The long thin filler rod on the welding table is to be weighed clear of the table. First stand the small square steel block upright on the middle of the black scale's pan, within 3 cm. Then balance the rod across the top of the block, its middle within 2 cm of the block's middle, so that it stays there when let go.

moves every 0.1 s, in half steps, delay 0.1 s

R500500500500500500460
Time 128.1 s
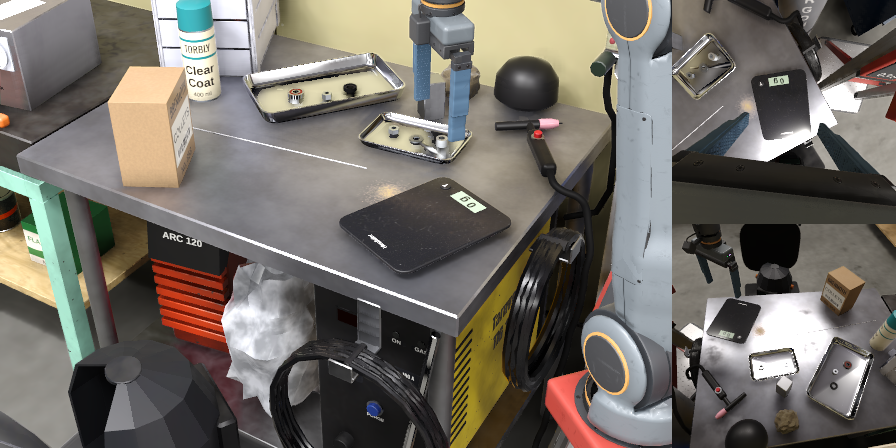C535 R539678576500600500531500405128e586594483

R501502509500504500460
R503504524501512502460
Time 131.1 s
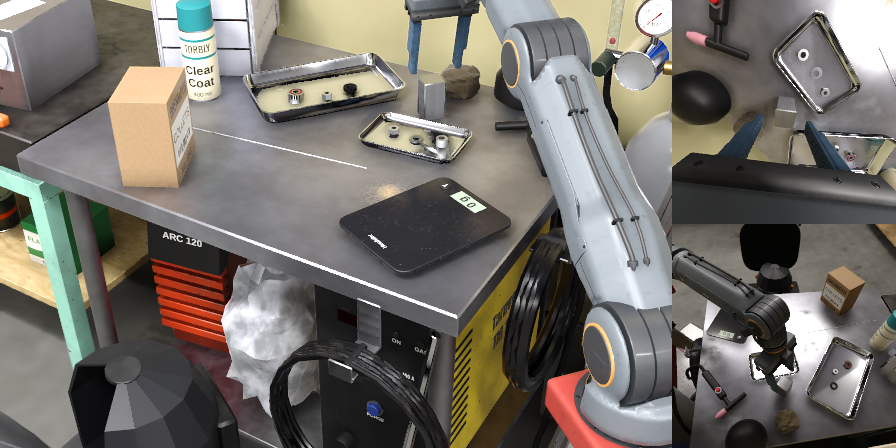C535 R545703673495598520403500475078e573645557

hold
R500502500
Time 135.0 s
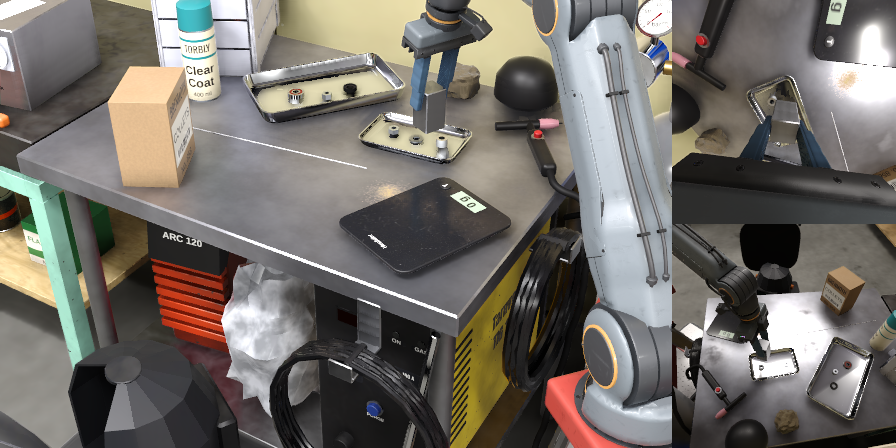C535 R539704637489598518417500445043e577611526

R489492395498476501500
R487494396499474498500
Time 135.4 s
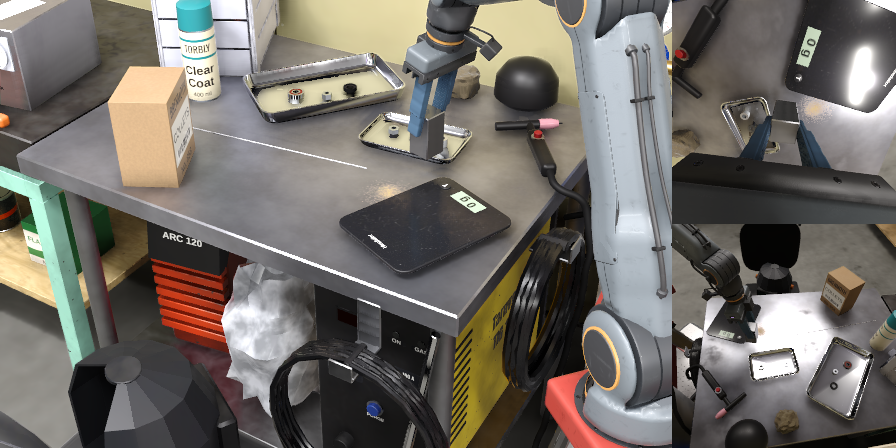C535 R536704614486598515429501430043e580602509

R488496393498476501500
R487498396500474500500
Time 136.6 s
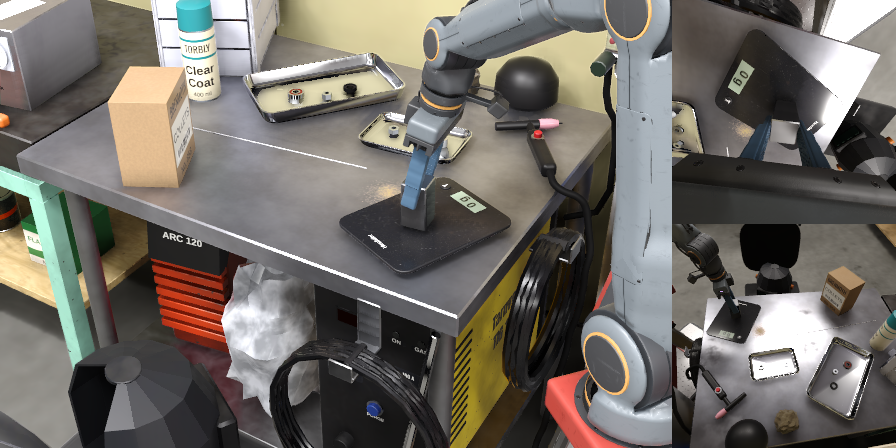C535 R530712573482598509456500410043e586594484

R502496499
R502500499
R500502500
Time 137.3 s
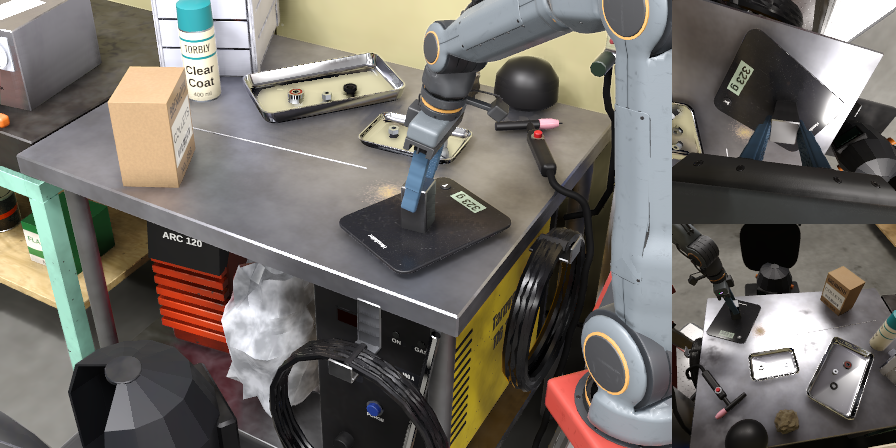C535 R530713573481598509456500410043e586594484

hold
hold
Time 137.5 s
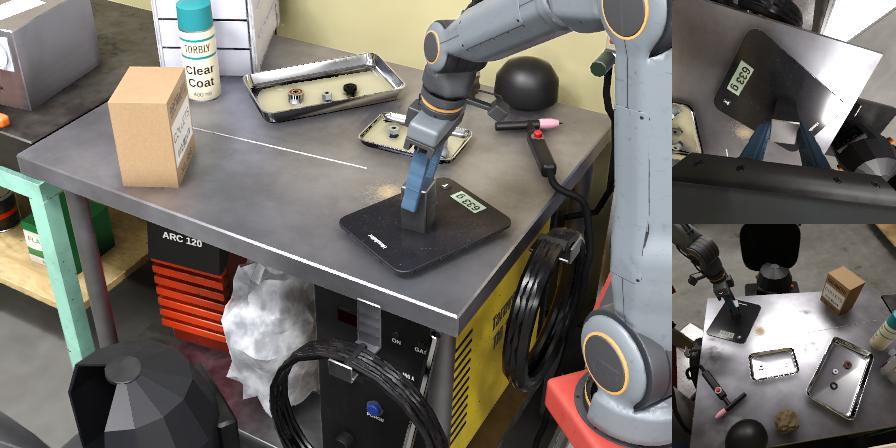C535 R530713573481598509456500410043e586594484

R502496499
hold
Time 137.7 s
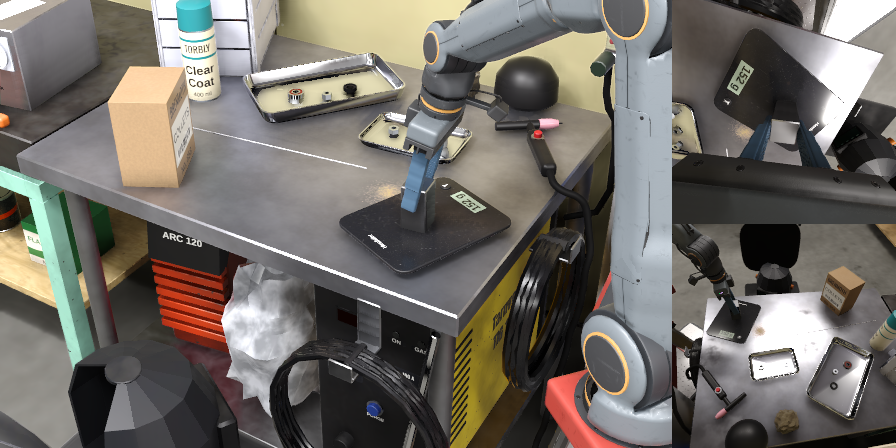C535 R530713573482598509456500410043e586594484

hold
R500500500500500500527
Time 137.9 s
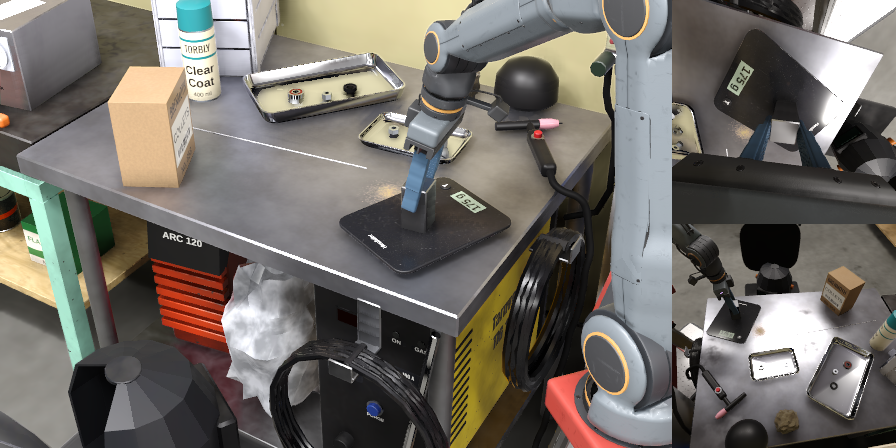C535 R530713573481598509456500410043e586594484

hold
hold
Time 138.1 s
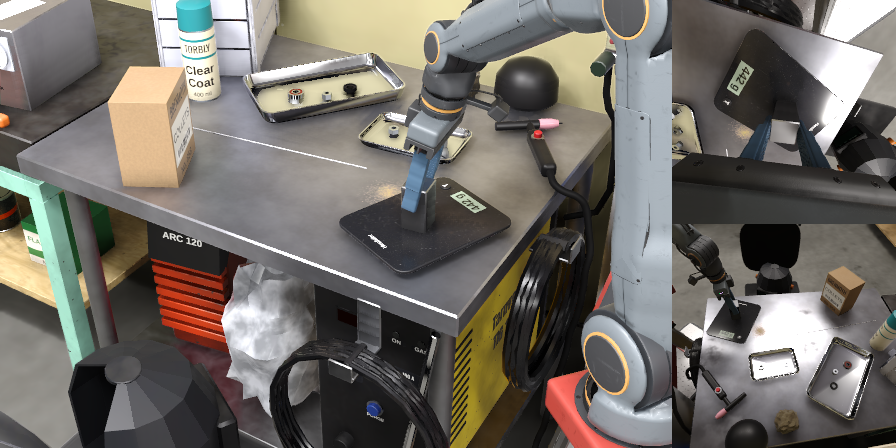C535 R530713573481598509456500410043e586594484

hold
R499500498500498500500
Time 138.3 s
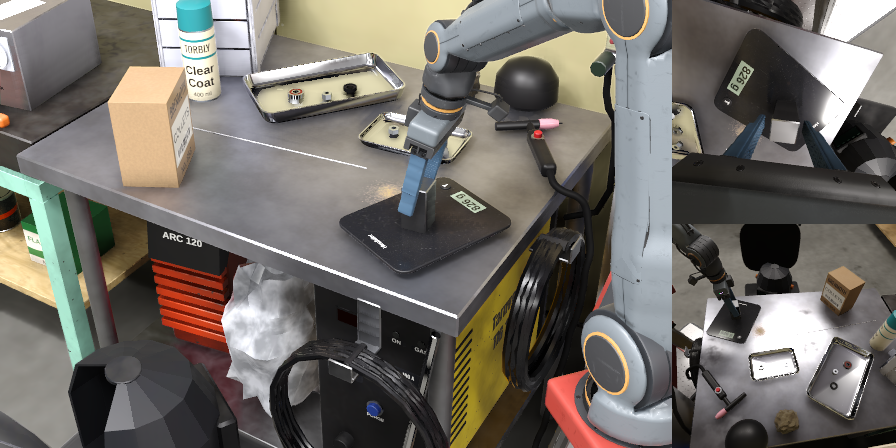C535 R530713573481598509456500410070e586594484

hold
hold
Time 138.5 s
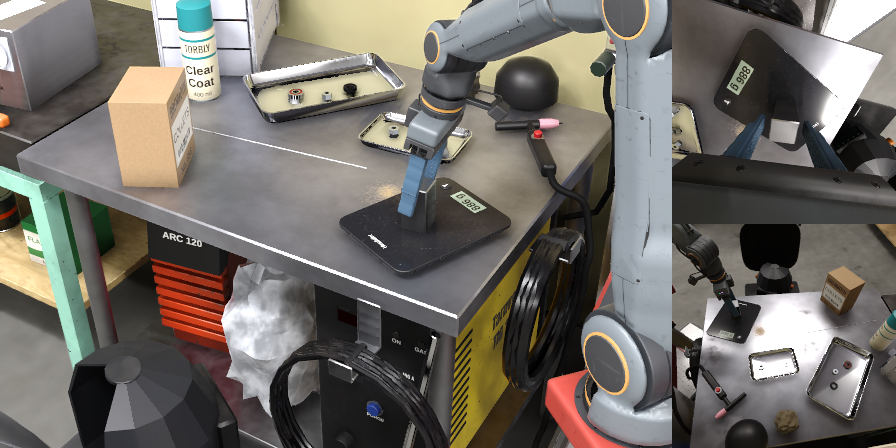C535 R530713573481598509457500410070e586594484

R500486500
R499470503
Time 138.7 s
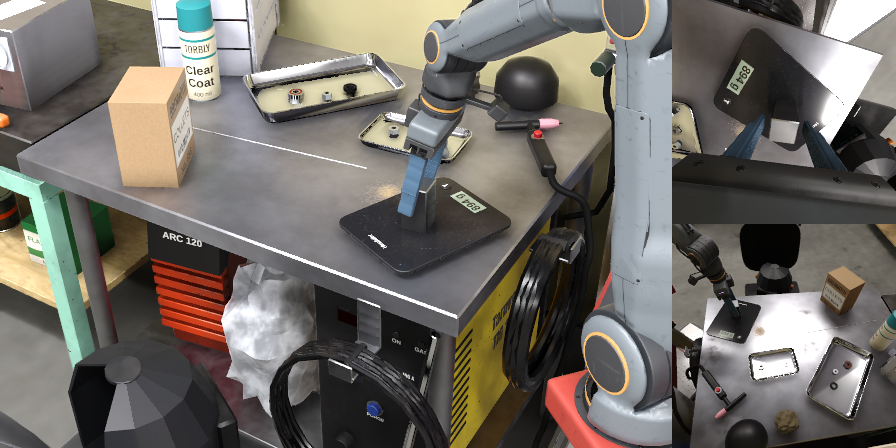C535 R530713573481598509457500410070e586594484

R492454514
R478450529499500498460
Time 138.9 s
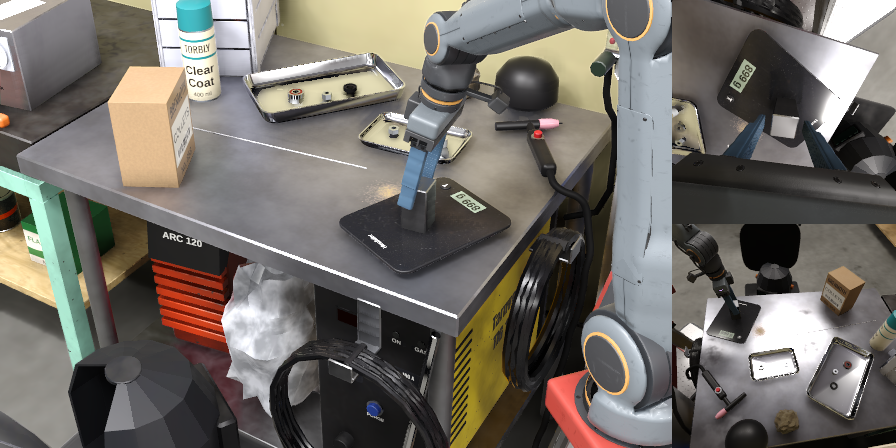C535 R530709574481598509457500410070e586594483

R462468553498500497460
R448494573497500495460
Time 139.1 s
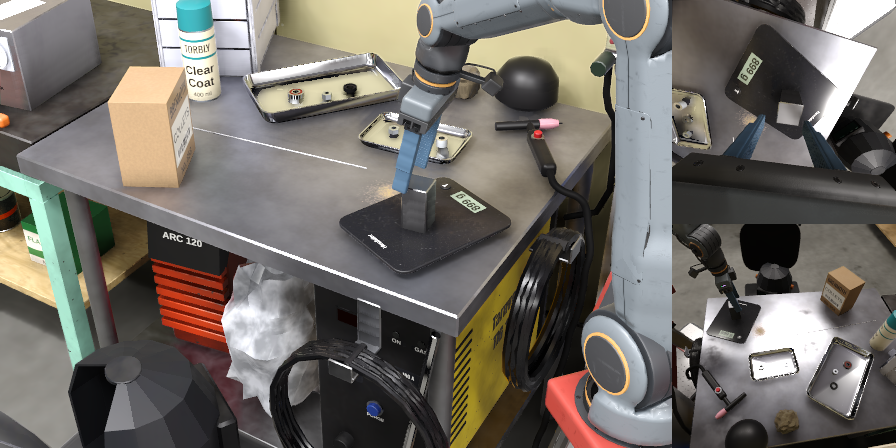C535 R525703580483598509457500410070e584595488

R443512580497500495500
R442518579499500494474
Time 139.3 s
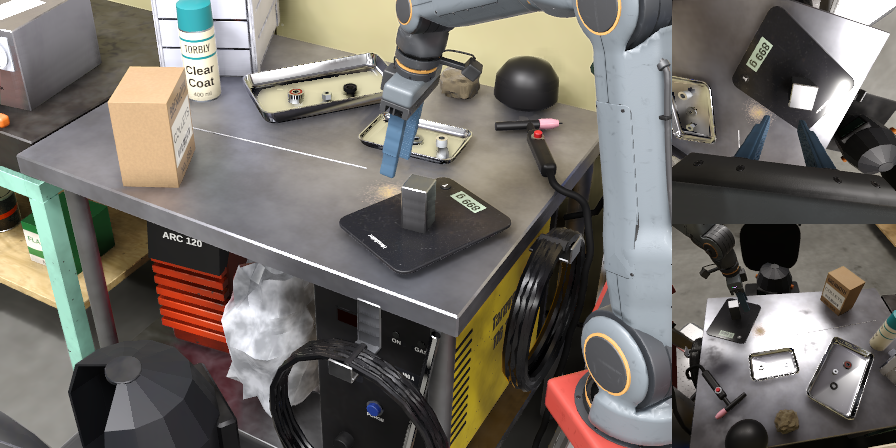C535 R521704586485599507457500410041e581596492

R442520579499500494500
R443522580497500495500
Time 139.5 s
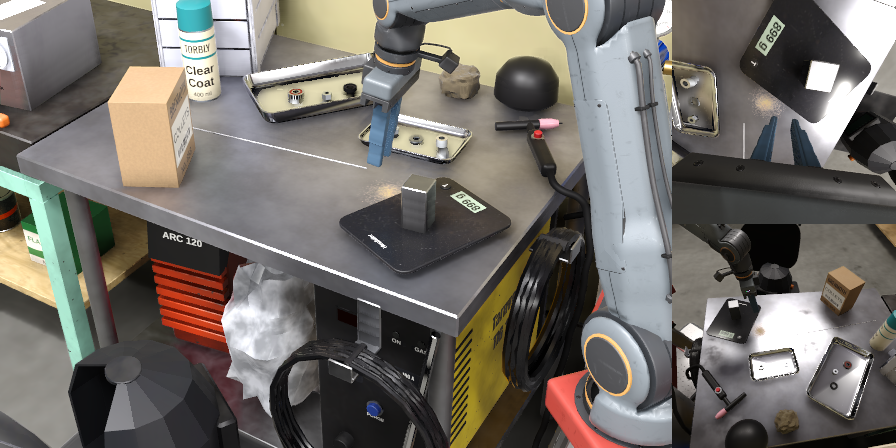C535 R514706595487599506457500410025e575600502

R445522579497500495500
R443522580499500494500
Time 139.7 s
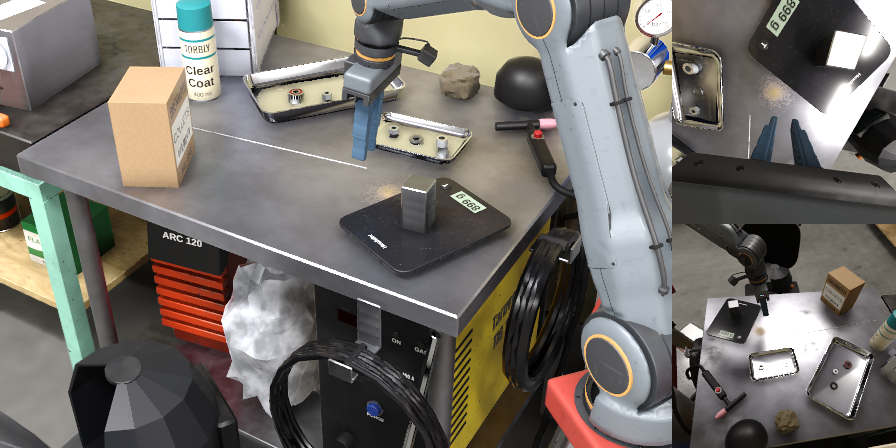C535 R508708603489599504457499410025e569605512

R442524579499500494500
R444526578499500494500
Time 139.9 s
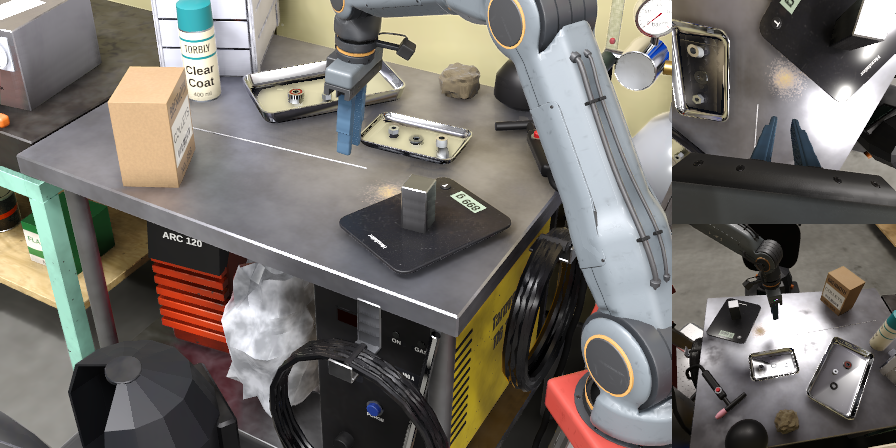C535 R502710612492600503457500410025e562612521

R445528579499500494500
R445528577498500497500
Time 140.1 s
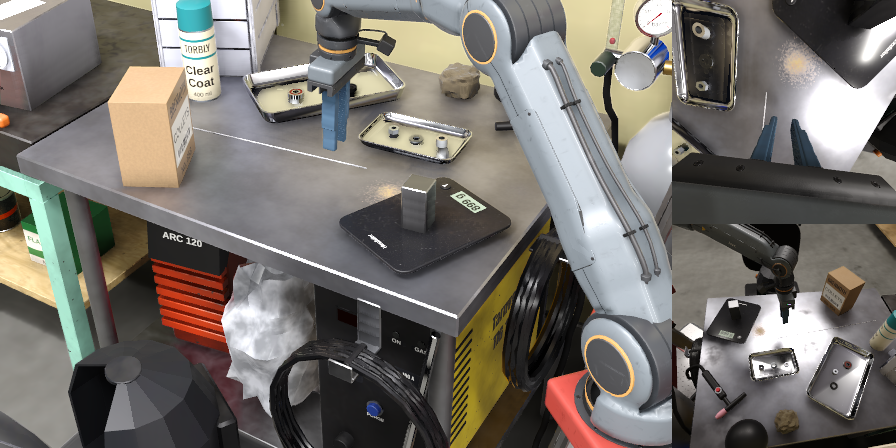C535 R495713621495600502457500410025e556621530

R448532570498500497500
R453536563500500496500
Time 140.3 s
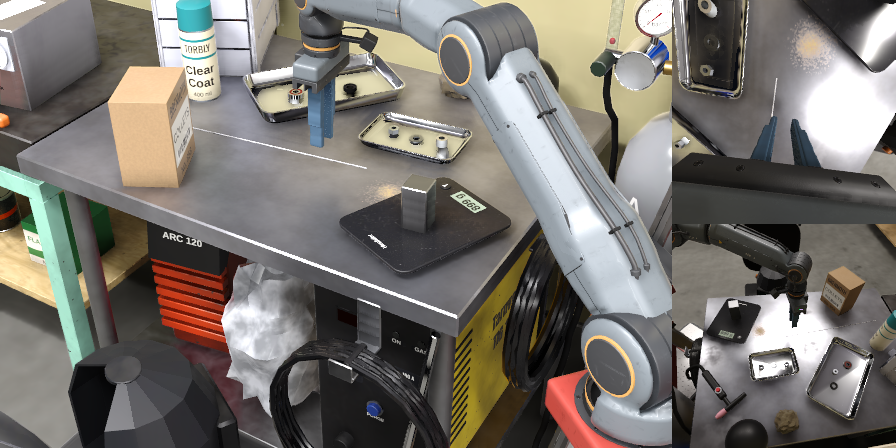C535 R489716629497600501457499410025e550632538

R464538549500500496500
R478538534
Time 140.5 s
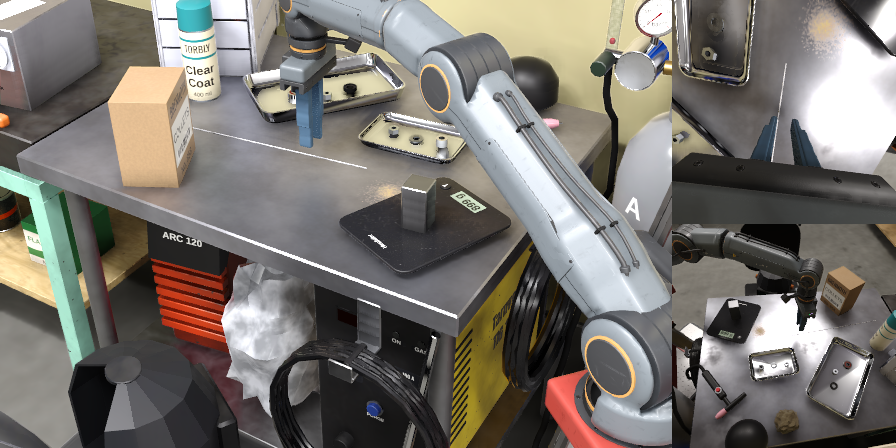C535 R485721635499600500457500410025e544646545

R488528519
R495518508
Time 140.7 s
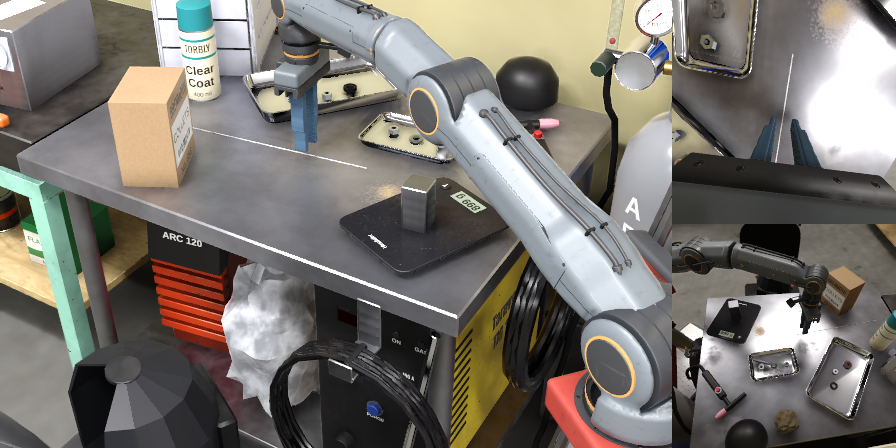C535 R483725638500600500457500410025e541657550

hold
R500500500500500500500
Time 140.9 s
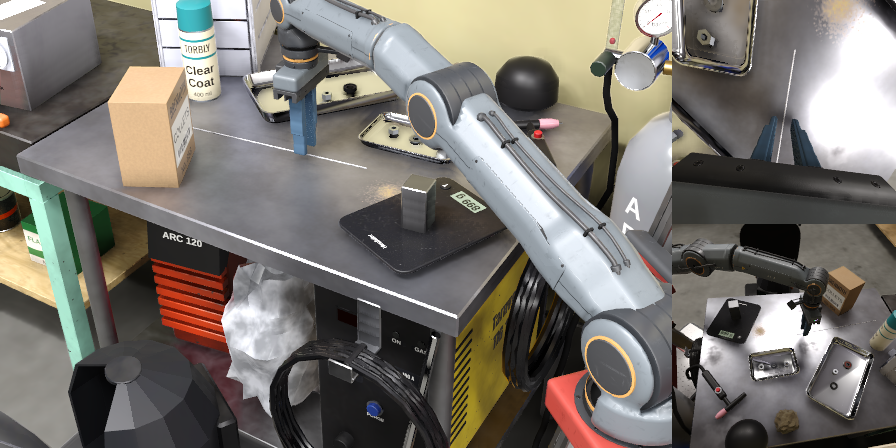C535 R482726638500600500457500410025e541659551

hold
hold
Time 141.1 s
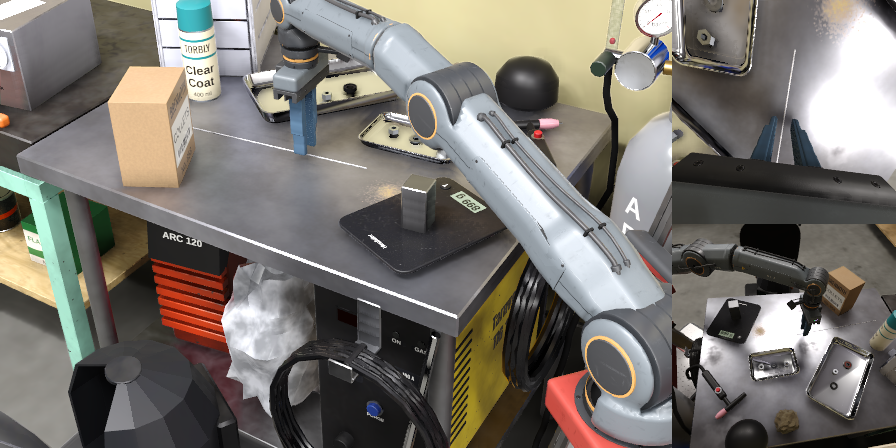C535 R482726638500600500457500410025e541659551

hold
R500504500
R500508500
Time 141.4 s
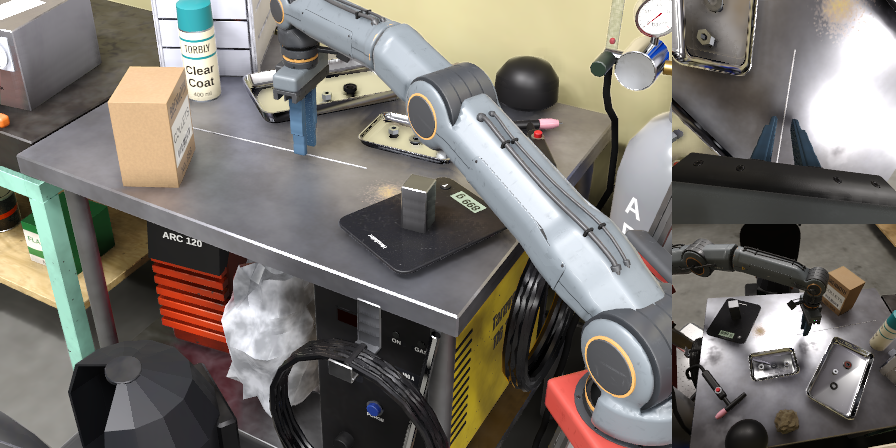C535 R482726638500600500457500410025e541659551

R500510500500502500500
R501510502
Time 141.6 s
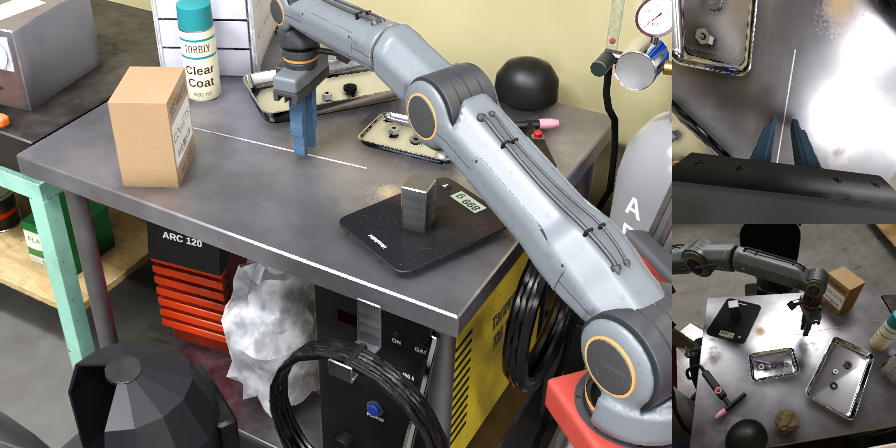C535 R482727638500600500457500410025e541659551

R501510502
R500510500
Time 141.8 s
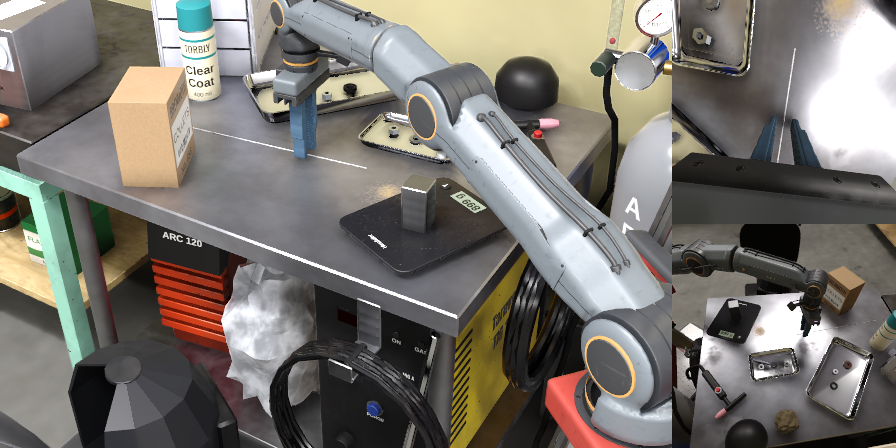C535 R482728638500600500456500410025e541659551

R500510500
R502510499
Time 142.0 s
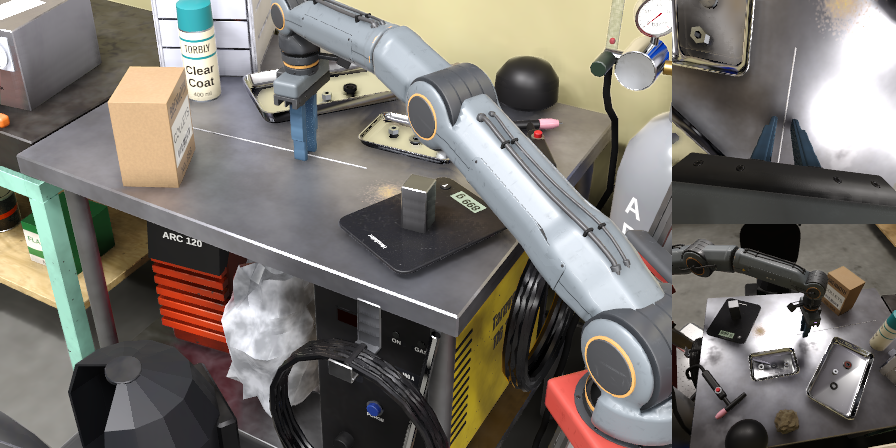C535 R482729638500600500456500410025e541659551

R500500500
hold
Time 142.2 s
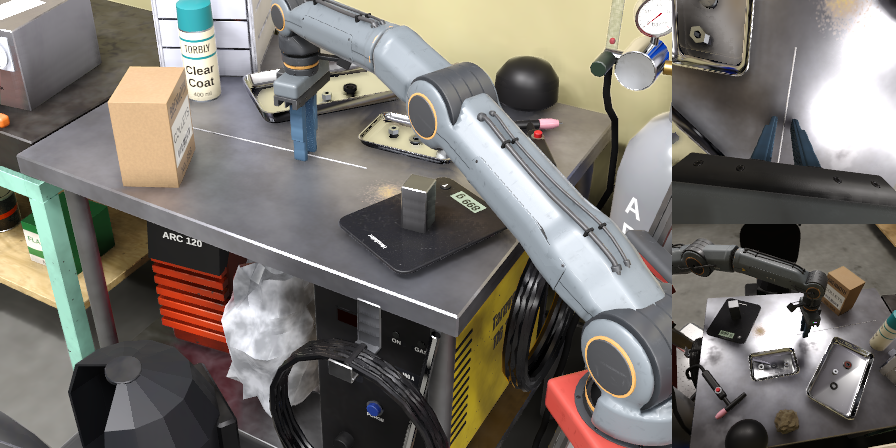C535 R482729638500600500456500410025e541659550

hold
hold
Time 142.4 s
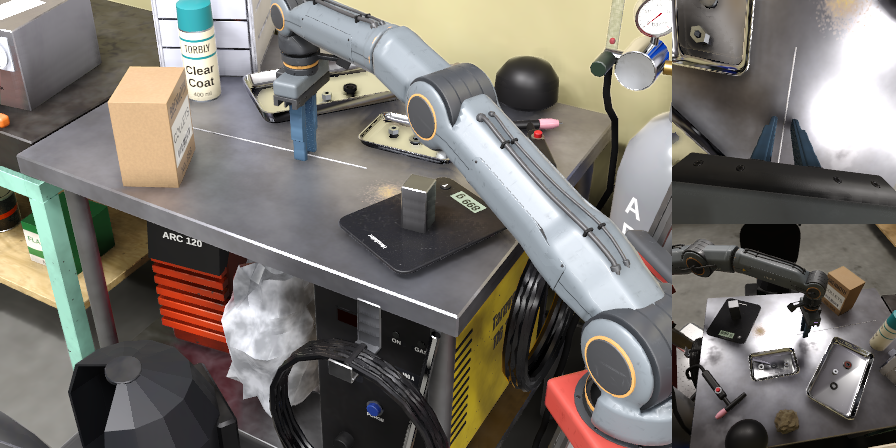C535 R482729639500600500456500410026e541659551

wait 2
R502500499500500500474
hold
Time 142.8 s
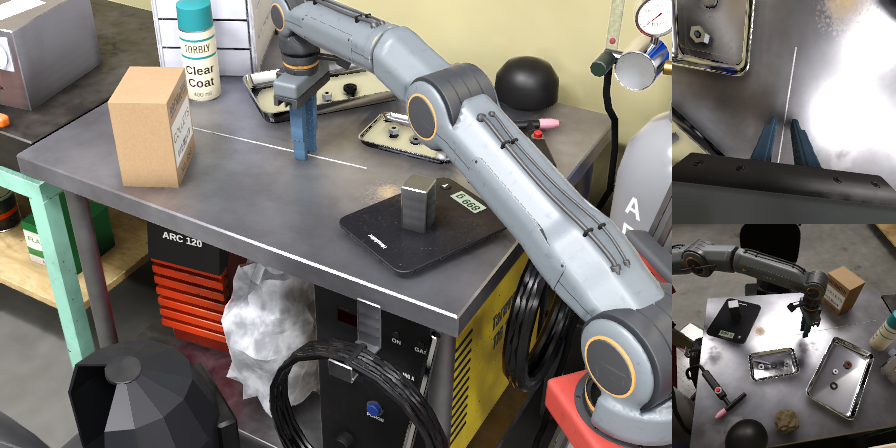C535 R482729639500600500456500410025e541659551

hold
hold
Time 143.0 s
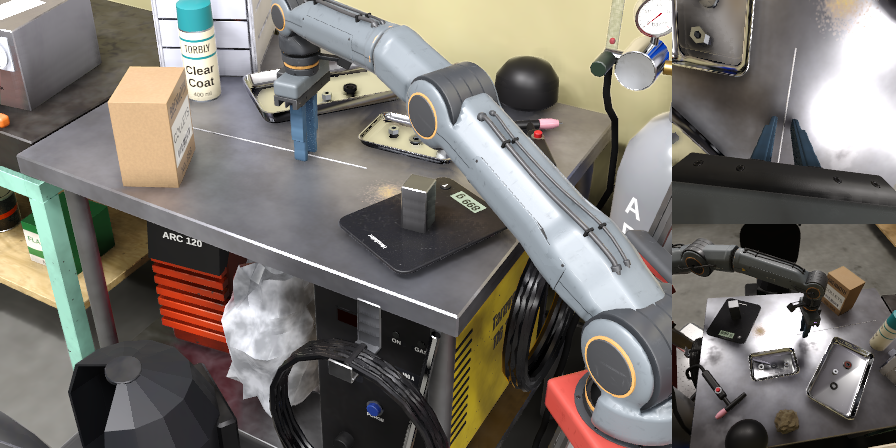C535 R483729638500600500456500410025e541659551

hold
hold
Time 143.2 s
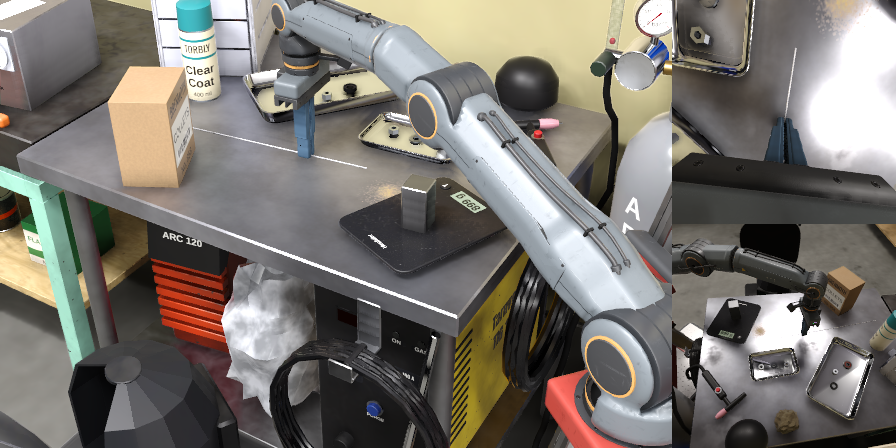C535 R483729638500600500456500410002e541659551

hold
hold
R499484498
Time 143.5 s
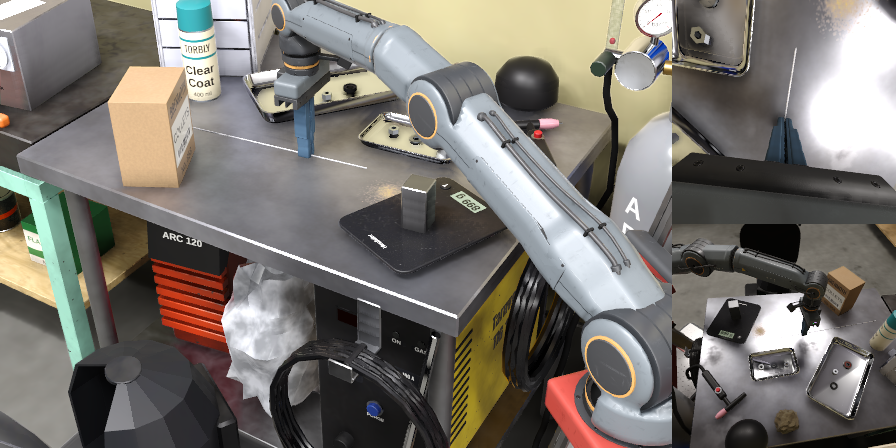C535 R483729638500600500456500410001e541659551

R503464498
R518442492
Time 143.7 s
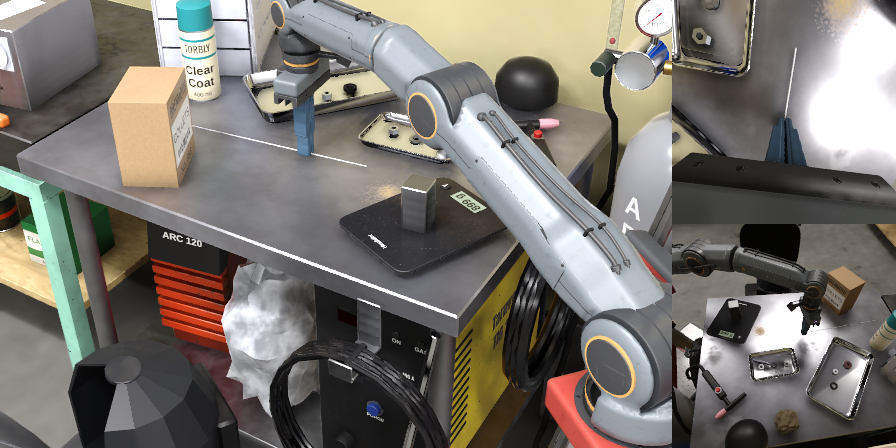C535 R483727638500600500456500410001e541659551

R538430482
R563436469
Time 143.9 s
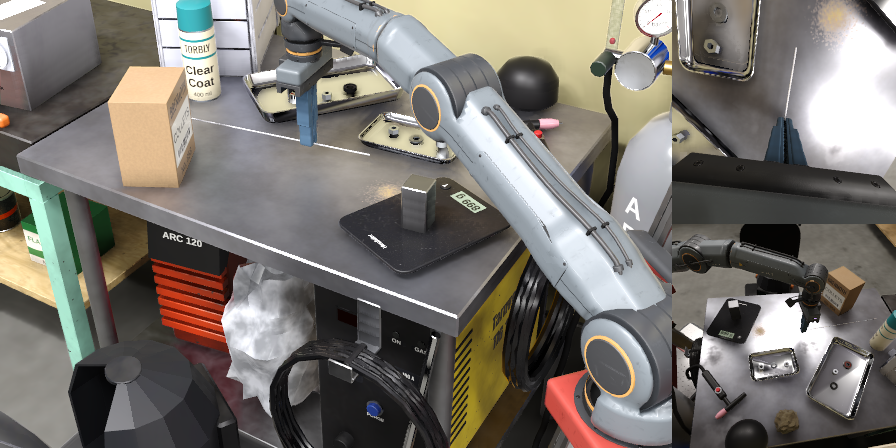C535 R487718636500600500456500410002e544650548

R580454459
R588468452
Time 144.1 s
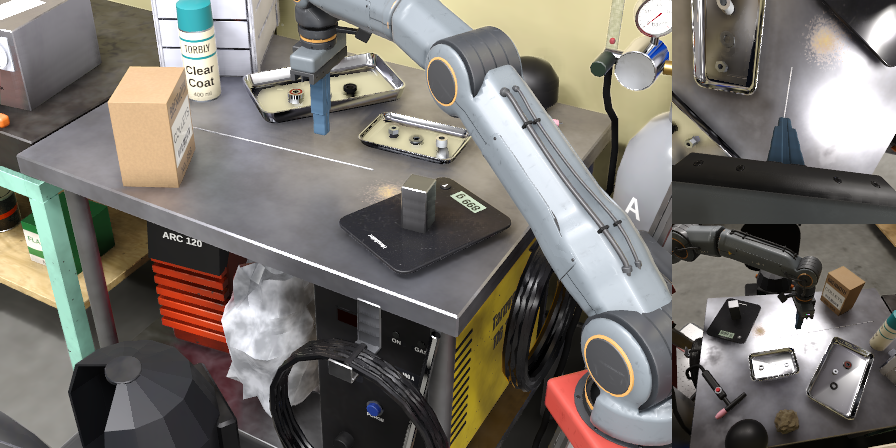C535 R493714634500600500456500410000e547644545

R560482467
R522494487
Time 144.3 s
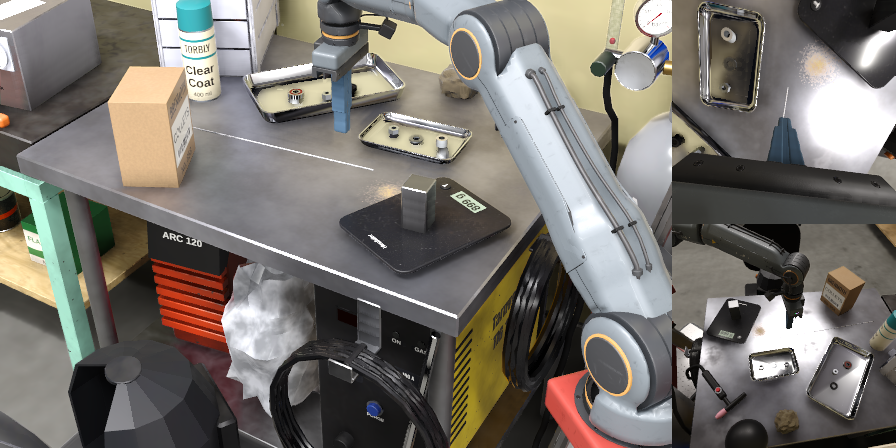C535 R502711629499600500456500410000e554631539

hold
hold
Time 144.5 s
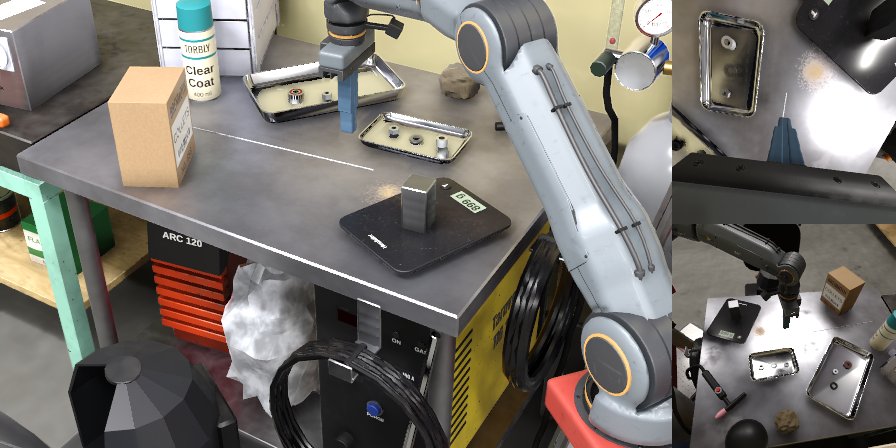C535 R503711628499600500456500410000e556628537

R489506504500500500526
R475512513
